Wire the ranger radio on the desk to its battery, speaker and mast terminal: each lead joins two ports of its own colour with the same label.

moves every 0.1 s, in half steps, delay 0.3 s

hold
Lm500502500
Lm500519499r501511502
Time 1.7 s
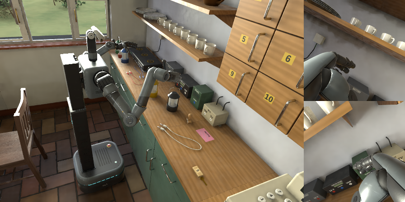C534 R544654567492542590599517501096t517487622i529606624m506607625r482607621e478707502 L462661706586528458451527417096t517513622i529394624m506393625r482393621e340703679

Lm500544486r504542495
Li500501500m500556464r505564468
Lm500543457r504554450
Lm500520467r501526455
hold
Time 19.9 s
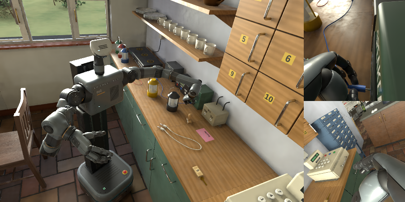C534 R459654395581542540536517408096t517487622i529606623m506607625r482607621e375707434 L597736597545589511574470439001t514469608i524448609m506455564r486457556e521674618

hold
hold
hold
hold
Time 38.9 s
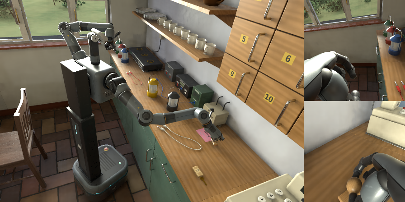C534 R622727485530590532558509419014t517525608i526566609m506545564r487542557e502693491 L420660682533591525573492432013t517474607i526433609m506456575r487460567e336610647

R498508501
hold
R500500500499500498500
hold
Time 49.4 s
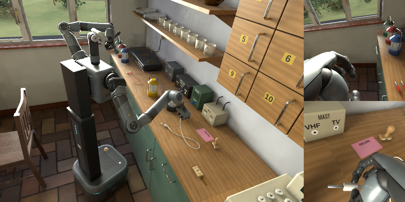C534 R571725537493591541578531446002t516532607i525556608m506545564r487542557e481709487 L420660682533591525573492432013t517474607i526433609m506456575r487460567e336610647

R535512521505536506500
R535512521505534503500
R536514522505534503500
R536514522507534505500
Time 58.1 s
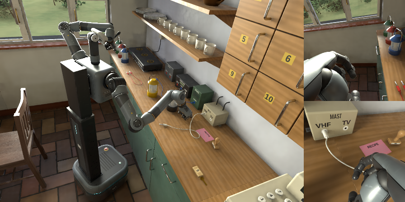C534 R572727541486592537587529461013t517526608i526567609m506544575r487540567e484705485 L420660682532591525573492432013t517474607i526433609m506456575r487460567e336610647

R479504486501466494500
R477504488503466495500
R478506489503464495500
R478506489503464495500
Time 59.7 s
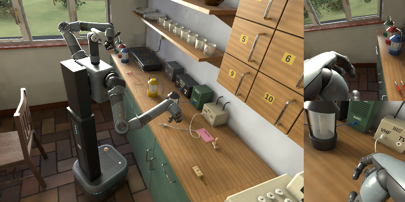C534 R552731530470593521580512559013t517526608i526567609m506544575r487540567e466704475 L420660682532591525573492432013t517474607i526433609m506456575r487460567e336610647

R482504491504472499500
R488504494502480499500
hold
R499500498500498500500
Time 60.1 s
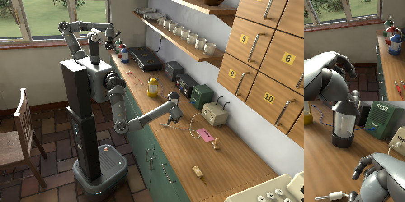C534 R547732527467593517560507580013t517526608i526567609m506544575r487540567e466703475 L420660682533591525573492432013t517474607i526433609m506456575r487460567e336610647

hold
hold
R487514506501500502500
R475530510
R475538510
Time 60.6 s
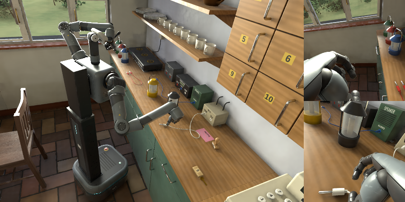C534 R546733527467593516557506582013t517526608i526567609m506544575r487540567e466703475 L420660682532591525573492432013t517474607i526433609m506456575r487460567e336610647

R481538508
R488532504501500502500
R496522501
R500512500
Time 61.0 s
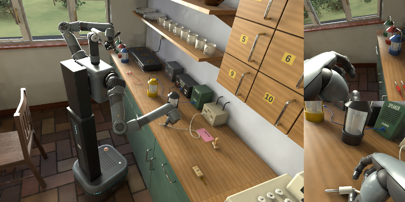C534 R542738529466593516557506582013t517526608i526567609m506544575r487540567e462705475 L420660682532591525573492432013t517474607i526433609m506456575r487460567e336610647

hold
hold
hold
Rt500505500i500495500
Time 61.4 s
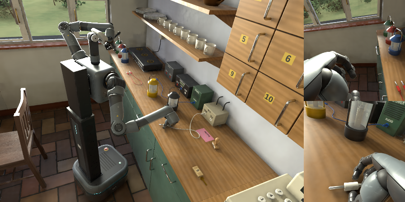C534 R541743529465592517557506582013t517526608i526567609m506544575r487540567e460706476 L420660682532591525573493432013t517474607i526433609m506456575r487460567e336610647

R500500500
R500502500i500495500
Ri500495500
Ri500495500
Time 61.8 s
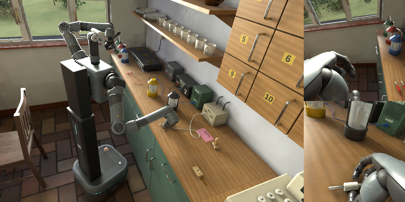C534 R541743529466592517557506582010t518528608i526565609m506544575r487540567e460706476 L420660682532591525573492432013t517474607i526433609m506456575r487460567e336610647

Rt500501500i500495500
Rt500500499i500497499
Rt501505497i500494496m500500498r500500498
Rt501510495i499490494m500500497r500500497
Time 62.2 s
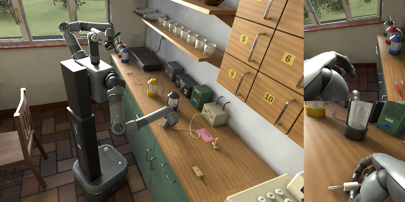C534 R541743529466592517557506582005t517531608i525560609m506544575r487540567e460706476 L420660682532591525573492432013t517474607i526433609m506456575r487460567e336610647

Rt501512495i499489494
Rm500500497r500500497
R500486500500502500500m500500497r500500497
R501462502m500500497
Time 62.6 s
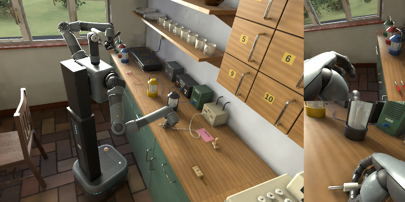C534 R541743529466592517557506582003t517531607i525557608m506544573r487540565e460706476 L420660682532591525573492432013t517474607i526433609m506456575r487460567e336610647

R510442510502506499500m500500497r500500497
R526432523503512497500
R544434539506522498500m500500497r500501497
R559442550509530498500e540498509
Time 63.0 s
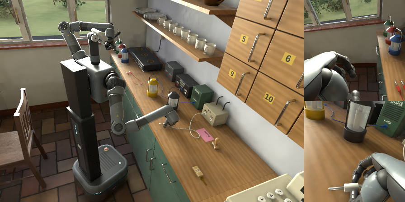C534 R541738530466592517558506581002t516532607i525556608m506544569r487540561e462705475 L420660682532591525573493432013t517474607i526433609m506456575r487460567e336610647

R566448557511534494500m500500497r500501498
R569452560509534492500
R567452561509536492500
R567452561509536492500m500501498r500501499
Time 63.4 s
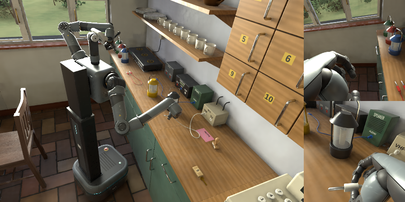C534 R550725537471592526570502572002t516532607i525556608m506544566r487541558e468704476 L420660682532591525573493432013t517474607i526433609m506456575r487460567e336610647

R567450561510536490500
R569450560510536490500
R569452560508536491500
R567452561507536489500
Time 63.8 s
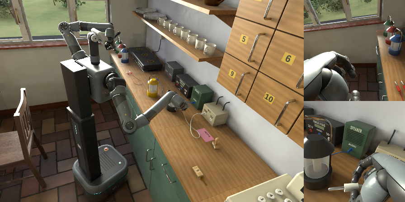C534 R568713553486591539588493548002t516532607i525556608m506545564r487542557e481705483 L420660682533591525573492432013t517474607i526433609m506456575r487460567e336610647

R566452563506536488500
R566454563506536488500
R552460568504536492500
R530472579503536497500
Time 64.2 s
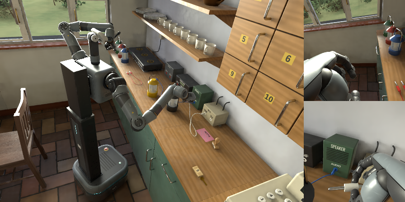C534 R582704564501589545596486526002t516532607i525556608m506545563r486542557e491703489 L420660682532591525573493432013t517474607i526433609m506456575r487460567e336610647

R502488588503536503500
R474502595500534510500
R460510597501532514500
R454514596503532516500
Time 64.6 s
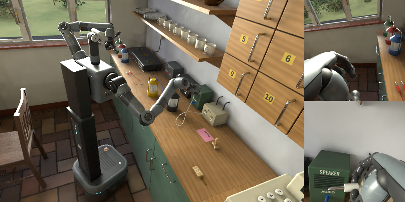C534 R594695579518587545598481499002t516532607i525556608m506545563r486542557e504701501 L420660682532591525573493432013t517474607i526433609m506456575r487460567e336610647

R453516592503530516500
R455516588504530517500
R463518576504530517500
R473524555504530517500
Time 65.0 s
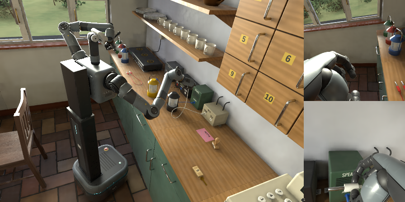C534 R585697603520589541595492470002t516532607i525556608m506545563r486542557e512703525 L420660682532591525573493432013t517474607i526433609m506456575r487460567e336610647

R480530536505530519500
R488532520506530521500
R494534512506530521500e493500539
R496534511506530521500t503507497i500494497r500501500e494498533
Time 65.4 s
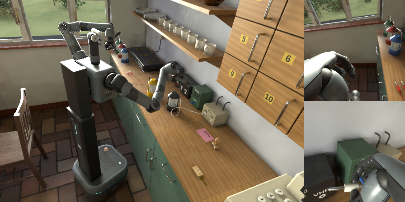C534 R578702618518590540586506449002t516532607i525556608m506545563r486542557e513704543 L420660682532591525573493432013t517474607i526433609m506456575r487460567e336610647

R495534509508530519500t502504498i499496498
R493534511509530518500
R493534511511530517500t502505498
R495534509511530517500t502506498
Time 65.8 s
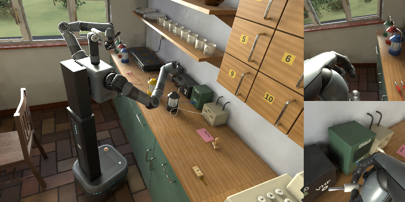C534 R576710621513590541569521431003t516531607i525556608m506545563r486543557e511704551 L420660682532591525573493432013t517474607i526433609m506456575r487460567e336610647

R495534509511530517500t502507498i500495498
R494534512513530516500
R494534512513530513500t502507497i500494497
R493534511514530512500t502507497
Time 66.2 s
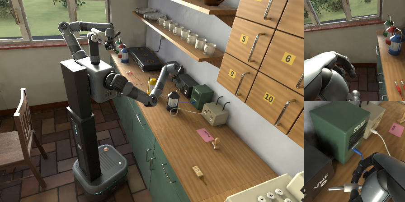C534 R575717624512588546548536420003t517531608i525556608m506545563r486543557e507706558 L420660682532591525573492432013t517474607i526433609m506456575r487460567e336610647

R495534509517532512500t502508497
R495536509517532512500
R494534512516530510500t502509497i500492497
R494534512518530509500t502509496
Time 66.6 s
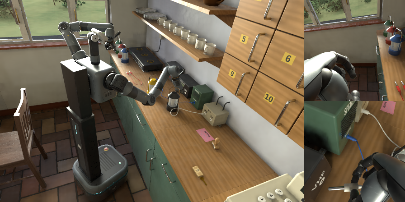C534 R574724626514585552527547416003t517531608i525556608m506545563r486543557e504707562 L420660682532591525573492432013t517474607i526433609m506456575r487460567e336610647

R495530509516526507500
R495524507512520508500
R498514504507512505500
hold
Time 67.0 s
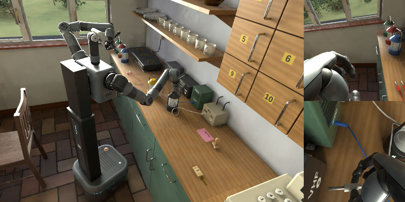C534 R573732629521578558503559419003t516531608i525556609m506545563r486543557e500710565 L420660682532591525573492432013t517474607i526433609m506456575r487460567e336610647

hold
R499500498500500500500
hold
R504500502500504503500
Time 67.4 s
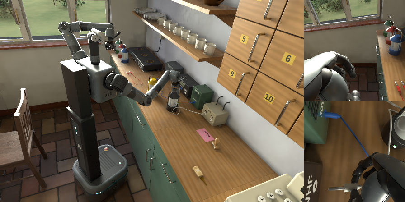C534 R573735630524576561493564423003t516531608i525556609m506545563r486543557e498711566 L420660682532591525573492432013t517474607i526433609m506456575r487460567e336610647

R511500507498508507500
R518502509496510511500
R522502511494510512500
R520502509498508510500
R518500506t502510496i499491495
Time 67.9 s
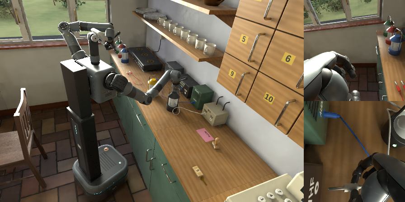C534 R574735631524577559487563423003t516531608i525556609m506545563r486543557e499709568 L420660682532591525573493432013t517474607i526433609m506456575r487460567e336610647

R515498506t502511496
R515496506500500500500
R515498506
R517498505
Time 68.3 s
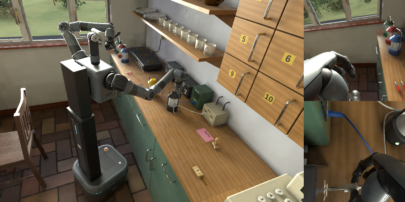C534 R578736633522579557480561423003t516531608i525556609m506545563r486543557e503701573 L420660682532591525573492432013t517474607i526433609m506456575r487460567e336610647

R513498503
Rt503511495i499490495
Rt503512494i499489494
hold
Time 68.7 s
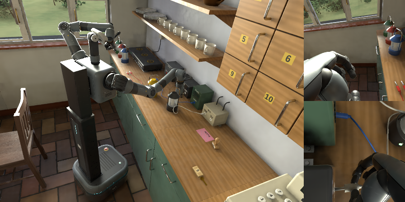C534 R582736634521580557480560423002t515532608i525556609m506545563r486543557e505697574 L420660682533591525573492432013t517474607i526433609m506456575r487460567e336610647

hold
R503500503t505518491i499484490m500500501r500499500
R504500505t506524487i498479485
R511500507t506524486
R518500509
R520498509
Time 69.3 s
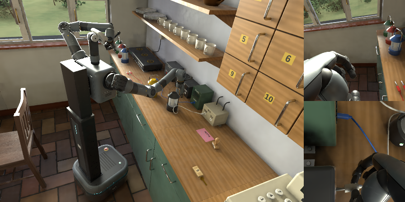C534 R582736634522580557480560423002t515532608i525556609m506545563r486543557e505696575 L420660682533591525573492432013t517474607i526433609m506456575r487460567e336610647

R523498510r500501500
R523500510
R523500507
R521500507
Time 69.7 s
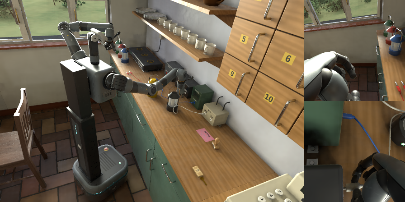C534 R584736635521580556480560423000t513535607i525556609m506545564r486542557e506692577 L420660681533591525573492432013t517474607i526433609m506456575r487460567e336610647

R519500508
R516500507
hold
R514500504
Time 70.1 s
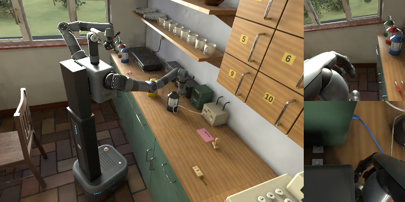C534 R586736636521580556480560423000t512535606i525556609m506545564r486543557e508688579 L419660682533591525573492432013t517474607i526433609m506456575r487460567e336610647

Rt509521489i498478484m500500499
R511500504
R504500505
R497500503
